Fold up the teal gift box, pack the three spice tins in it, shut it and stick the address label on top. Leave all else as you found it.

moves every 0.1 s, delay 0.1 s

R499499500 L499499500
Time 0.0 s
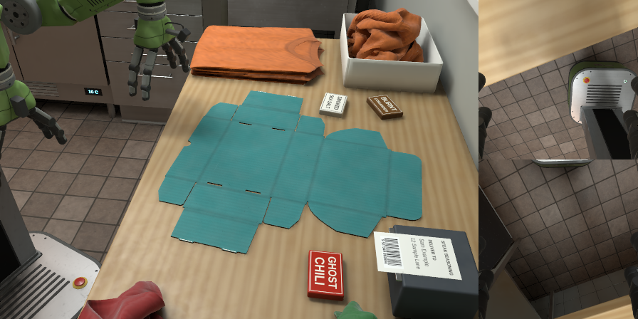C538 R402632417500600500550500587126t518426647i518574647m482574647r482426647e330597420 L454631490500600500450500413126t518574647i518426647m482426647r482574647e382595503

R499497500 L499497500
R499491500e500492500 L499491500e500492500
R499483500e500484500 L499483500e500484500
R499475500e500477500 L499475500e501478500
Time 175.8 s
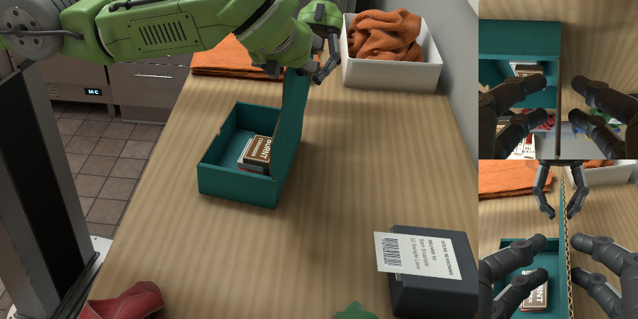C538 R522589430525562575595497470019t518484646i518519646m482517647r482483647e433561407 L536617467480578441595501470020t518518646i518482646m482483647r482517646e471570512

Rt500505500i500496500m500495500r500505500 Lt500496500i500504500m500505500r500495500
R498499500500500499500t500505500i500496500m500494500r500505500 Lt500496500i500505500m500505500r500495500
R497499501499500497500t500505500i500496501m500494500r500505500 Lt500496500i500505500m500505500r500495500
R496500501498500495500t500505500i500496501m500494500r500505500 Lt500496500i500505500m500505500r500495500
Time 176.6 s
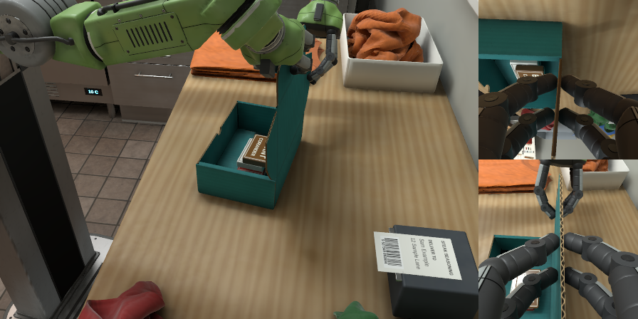C538 R521589430533561572594484471001t518495647i518511648m482510647r482493648e427566408 L536617467480578441595501470001t518509647i518492647m482489647r482507647e470570512

R489504504492499474500t500522487i500464477m500466480r500533477 Lt500483490i500527483m500531483r500474483
R489506503491500473500t500523485i500462474m500465477r500538473 Lt500476485i500535475m500539475r500466475
R489507503491500473500i500462474r500538473e464531512 Li500533476m500537476r500467476e502498500
R489508503491500472500i500461473m500467478r500537474 Li500533477
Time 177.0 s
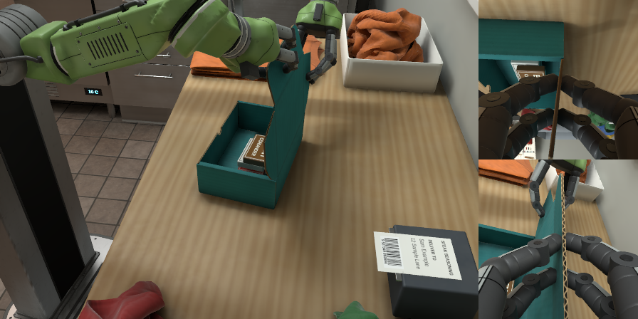C538 R517590431553553566583450474000t519498645i518510647m482505646r482493647e413576413 L535617467480578441595501470000t518507646i518494646m482492646r482504646e470570512

R490510502491499472500i500462474
R491511501491499472500
R493512501491500472500
R494513501491500472500
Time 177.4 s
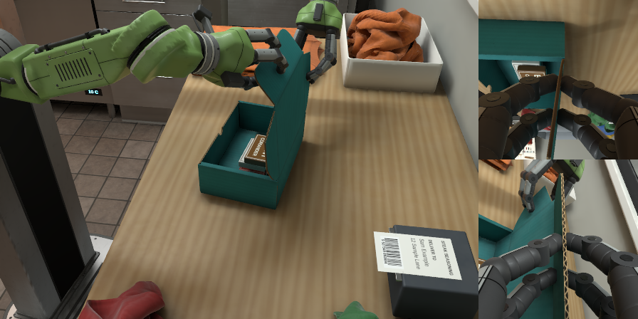C538 R514592433570537561558420482000t519498645i518510647m482505646r482493646e399587418 L535617468480578441595501470000t518507645i518494646m482492646r482504646e471570512

R495514501491499472500
R496514500491499472500
R497515500491500472500t500520487m500466477r500537473
R498515500491500472500
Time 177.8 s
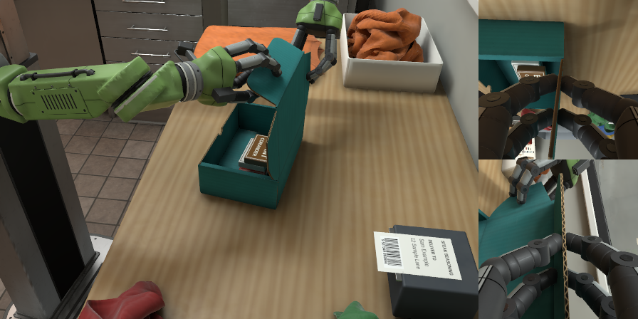C538 R512596433580514558523403493000t519498645i518510647m482506646r482493646e389595421 L535617468481578441595501470000t518507645i518494646m482492646r482504646e471569512

R499515499491500472500
R500515498491500473500
R502513498492501475500
R502512498493501477500i500462473r500537474
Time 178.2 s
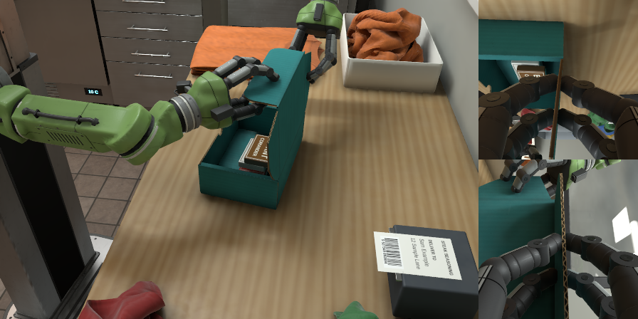C538 R512600433581490558484401505000t519498645i518510647m482506646r482493646e388601421 L535617468480578441595501470000t518507645i518494646m482492646r482504646e471569512

R502510498494500481500
R502508498495500485500
R501505498497500491500 L499499500i500533476m500535477
hold
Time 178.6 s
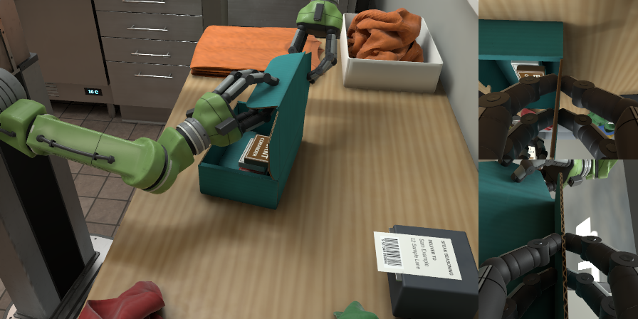C538 R513603433576473559458410513000t519498645i518510647m482506646r482493646e393605420 L536617468480578441595501470000t518507645i518494646m482492646r482505646e471569512

hold
hold
R499500499501500503500t500511494i500479489m500481490r500521489
R499499499502500506500t500501500i500499500m500499500r500501500
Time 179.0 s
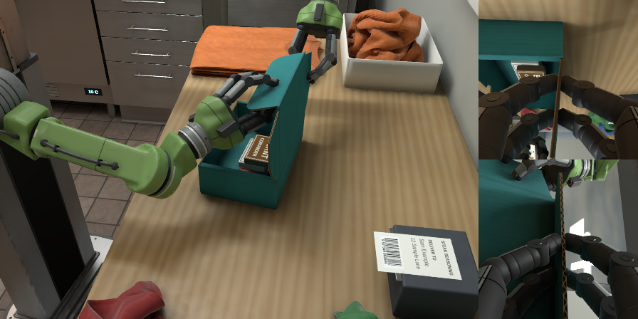C538 R513604433575471559455412514000t519497645i518510647m482506646r482493646e394605419 L535617468480578441595501470000t518507645i518494646m482492646r482505646e471569512

R498497499503500509500t500499500i500501500m500501500r500499500
R497496500504500511500t500498500i500501500m500501500r500498500
R497495500504500513500t500498499i500500499m500500499r500498499
R497494500504500514500t500497500i500500499m500501499r500498500
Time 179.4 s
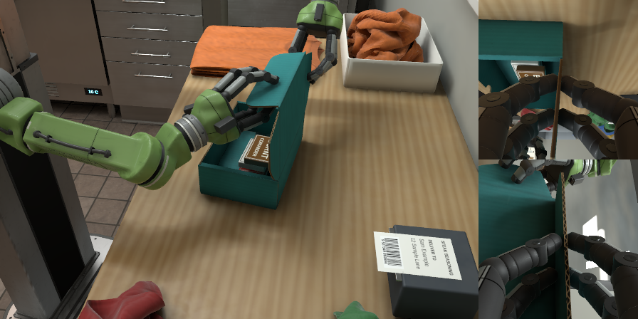C538 R513603433579479558467406510003t519496645i518514648m482510647r482492647e391604420 L536617468480578441595501470000t518507645i518494646m482492646r482505646e471569512

R498494500504500514500t500490501i500506499m500507499r500492500
R496494498505500514500t500484501i500512498m500514499r500487500e495492502
R487495490504500511500t500486501i500512498m500515500r500488500e492492503 Le500503500
R477497478502500508500i500509498m500508500e490493505
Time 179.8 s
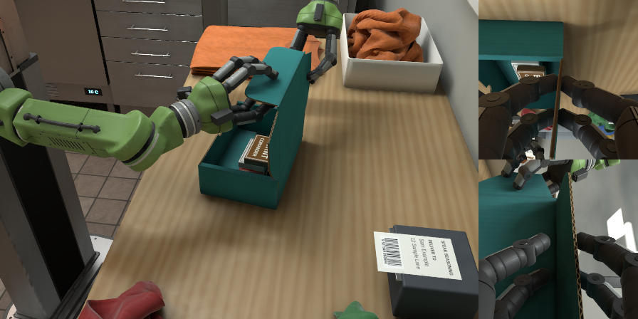C538 R512601432582491557486401504026t519483646i518524647m482519646r482482646e388602421 L536617467480578441595501470000t518507645i518494646m482492646r482505646e471569512

R472498466498498504500m500502500e496497503
R472495456495496500500i500499499m500498500
R476494450491494499500i500495501
R480493447488492498500i500494501m500497500
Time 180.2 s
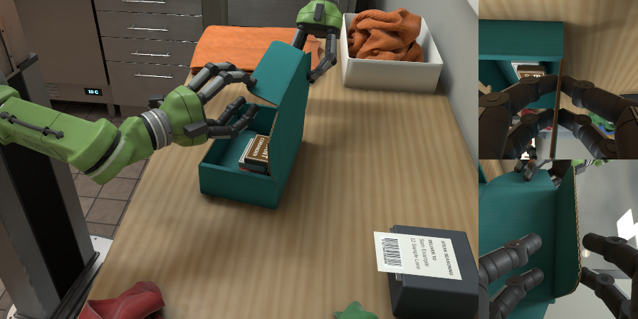C538 R501600417580497560491401507036t519478647i518529645m482525646r482477647e386600423 L535617468480578441595501470000t518507645i518494646m482492646r482505646e471570512

R485494448484489496500i500495501
R489497451480487495500
R495502461477486493500m500500501
R499507472476486491500m500501500
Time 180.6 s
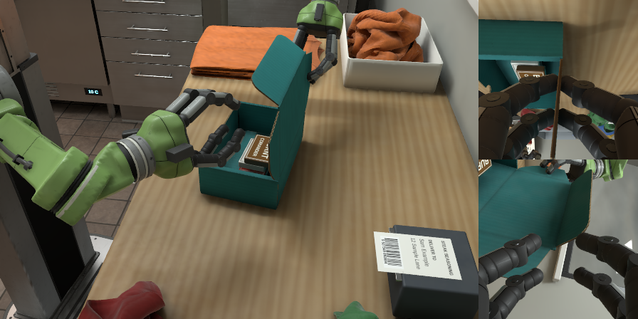C538 R496599398570509570484406528030t519478647i518524646m482522646r482477647e397598412 L536617467480578441595501470000t518507645i518494646m482492646r482505646e471570512

R502510481475486490500 Lm500534478
R503511484475486491500
R504511485475486491500
R504511485475486491500
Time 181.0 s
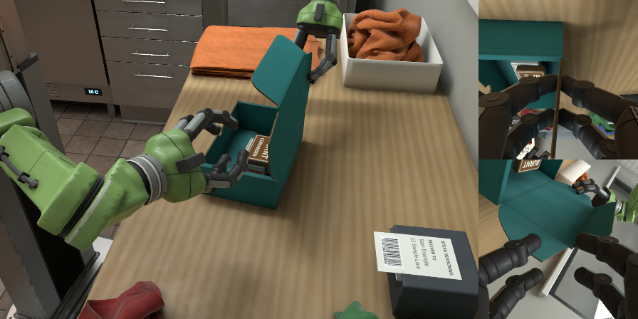C538 R496604389558525578463423552030t519478647i518523646m482523646r482477647e407594399 L536617467480578441595501470000t518507645i518494646m482492646r482505646e471570512

R504511485475486491500
R504512485475486491500
R504511486475486491500
R503511486475486491500
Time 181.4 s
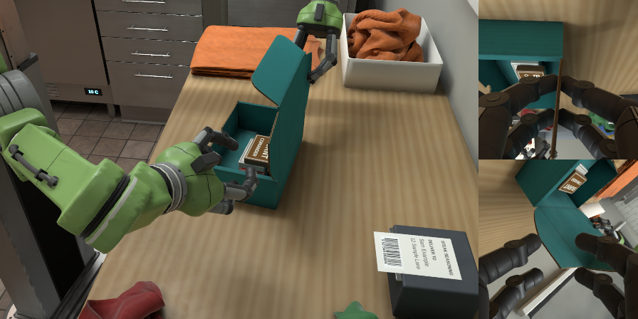C538 R498610383547545576442450565030t519478647i518523646m482523646r482477647e415590392 L536617467480578441595501470000t518507645i518494646m482492646r482505646e471570512

R504510487475486491500
R505509490476486491500
R509503500478483492500
R513495511480480494500
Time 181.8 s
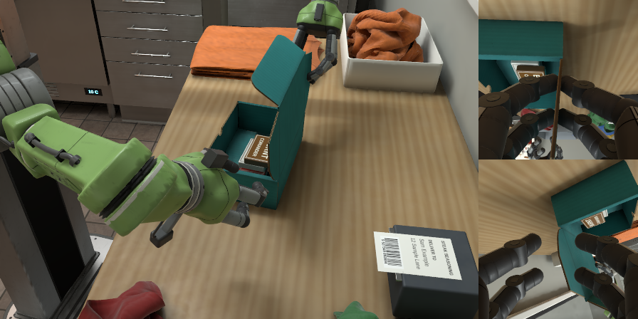C538 R501615378539563567424481563030t519478647i518523646m482523646r482477647e420588389 L536617467480578441595501470000t518507645i518494646m482492646r482505646e471570512

R519485525483477496500
R522481534486477497500
R521489537489481499500
R516503534493487500500
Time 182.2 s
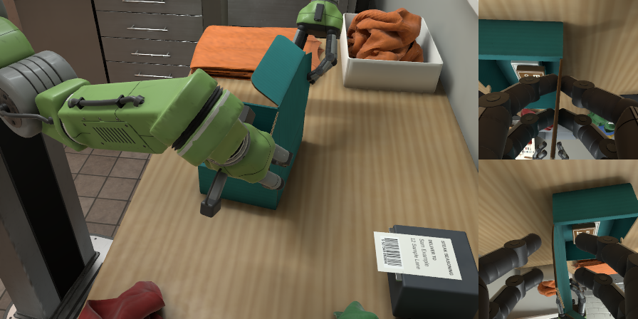C538 R508610388523576561407498538030t519478647i518523646m482523646r482477647e430583391 L536617467480578441595501470000t518507645i518494646m482492646r482505646e471570512

R510514528497493500500
R506518521
R502514511
hold
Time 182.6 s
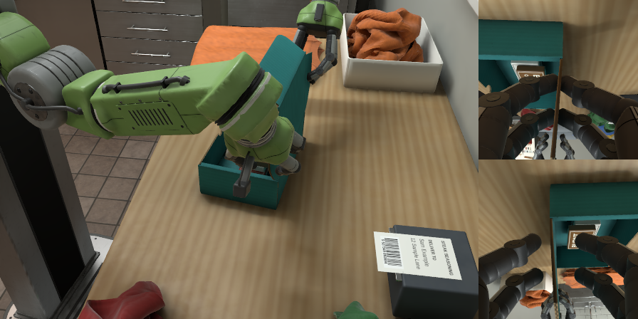C538 R513616398517579559404499529030t519478647i518523646m482523646r482477647e435583396 L536617467480578441595501470000t518507645i518494646m482492646r482505646e470570512

hold
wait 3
R498499501
hold
R498498501
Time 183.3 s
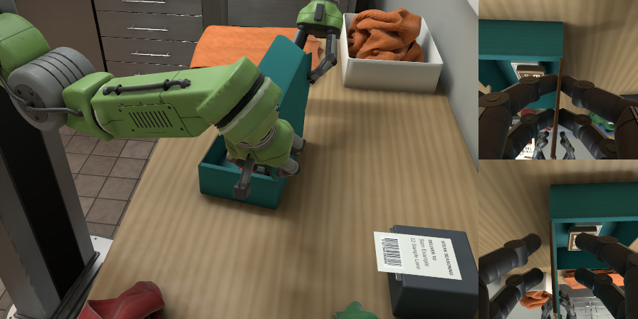C538 R513617399518579559404500530030t519478647i518523646m482523646r482477647e434584397 L536617467480578441595501470000t518507645i518494646m482492646r482505646e470570512

hold
R498499500
hold
Rt500505500i500495500m500496500r500505500 L499499500
R500499501 L501499500i500534475m500534479
Rt500505500i500495500m500496500r500505500 L502499500
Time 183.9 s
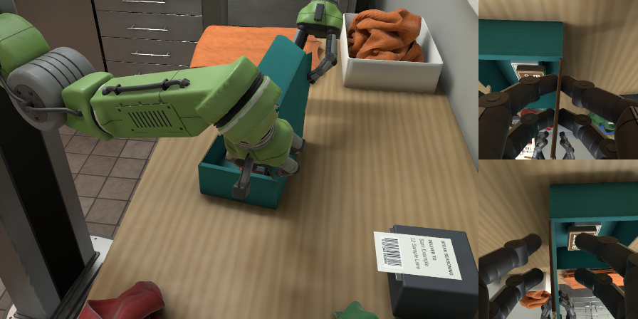C538 R512617399518579559404500530028t519479647i518522647m482523646r482478647e434584397 L536617467480578441595501470000t518507645i518494646m482492646r482505646e471570512

Rt500505500i500495500m500496500r500505500
Rt500505500i500495500m500496500r500505500
Rt500505500i500495500m500496500r500505500
Rt500505500i500495500m500496500r500505500
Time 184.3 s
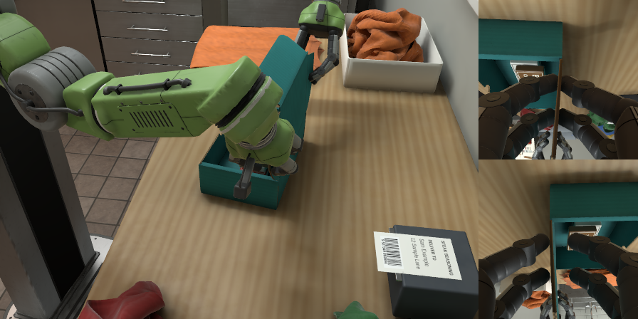C538 R513617399518579559404499530014t519486647i518516647m482517646r482484647e434584397 L537617467480578441595501470000t518507645i518494646m482492646r482505646e471570512

Rt499500500i500495500m500496500r500505500
Ri500495500m500496500r500505500
Rt500498500i500495500m500495500r500503500
R498499501500502500500i500495500m500495500r500500499 L498498501500499499500
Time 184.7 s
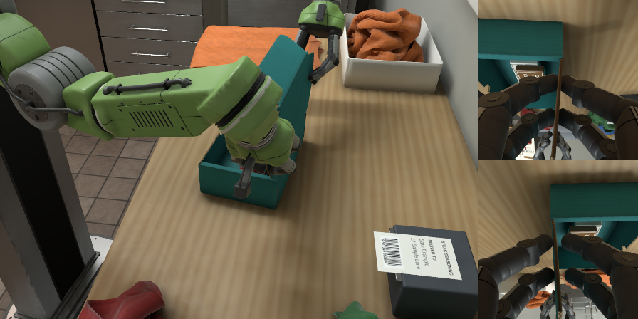C538 R513617399518579559404500530007t518487647i518510647m482513646r482489647e434584397 L536617467480578441595501470000t518507645i518494646m482492646r482505646e471570512

R497499501500503500500i500495500m500495500 L497498501500497499500
R496499501500506500500m500495500 L496499501500494500500
R495499502500509500500t500501500i500499500m500498500r500501500 L495499502501491500500
R493499503500513499500t500511496i500486493m500487494r500515494 L493499502501487500500
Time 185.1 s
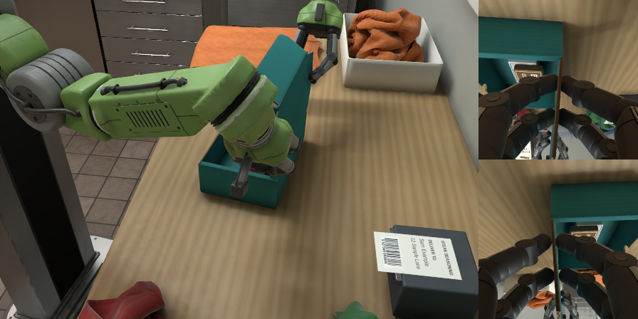C538 R512617399520579558406499534003t519487647i518505647m482507647r482488646e433585398 L536617467483578440597501474000t518507645i518494646m482492646r482505646e469571512

R492499503500517499500t500521490i500474483m500475484r500528485 L491499501500483500500
R492499504500519500500t500526485i500466475m500467476r500535477 L490499501500481500500
R492499505500520500500 L490499501500480500500
R492499506500520500500i500468477r500533478 L491499500501480500500
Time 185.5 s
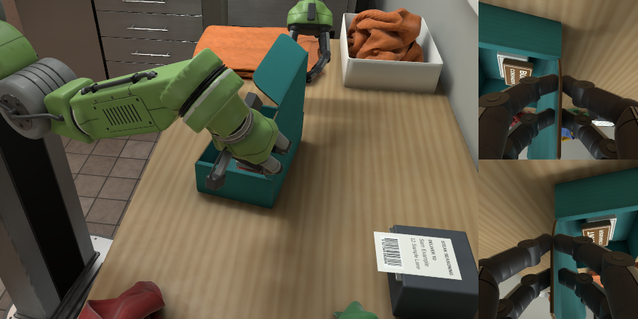C538 R510617400533579552416500554000t519489646i518502645m482505645r482492645e425591402 L534617468496578438600501495000t518507645i518495645m482492646r482504646e459577513

R493499506500521500500 L491500499501479500500
R494499507500521500500 L491499498500479500500t501476485i500533476
R494499507500521500500 L491500498500479500500
R494499508501520500500 L491499497500480500500
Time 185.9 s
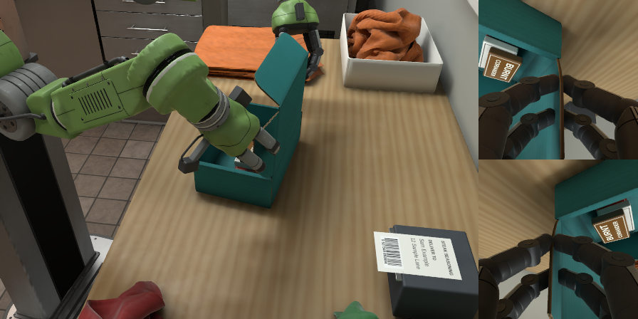C538 R508617402546579540435500576000t519490646i518502645m482505645r482492645e415597408 L531617468514579440597501524000t518507645i518495645m482492646r482505646e446582513

R495499508501521499500 L491500496500480500500
R496499508500521499500 L491500496500479500500
R496500509500521499500 L491500495501479500500
R497499509500520500500 L492499495501479500500
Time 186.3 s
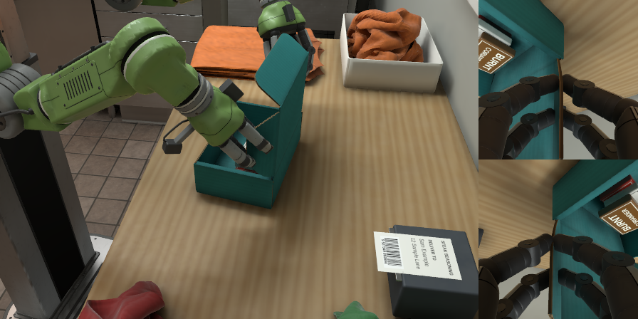C538 R507617404556579525460500591000t519490646i518502645m482505645r482492645e407600414 L528617467531579447586501551000t518507645i518495645m482492646r482505646e435586513

R497499509501520500500 L493500494500479500500
R498499509501521499500 L493500494500479500500
R498500509500521499500 L493500493500480500500m500533480r500466476
R499500510500520499500 L493500493500480500500
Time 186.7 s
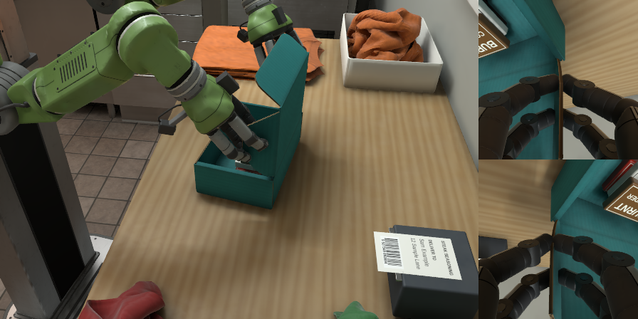C538 R506617407561579508487500599000t519490646i518502645m482505645r482492645e401601418 L526617465545579458567501574000t518507645i518495645m482492646r482505646e427587513

R499500510500520498500 L493501493500480499500
R498501509500520496500 L492501494499480497500
R496503509499519493500 L491503494498481494500
R494504509498516490500 L490504496496484491500
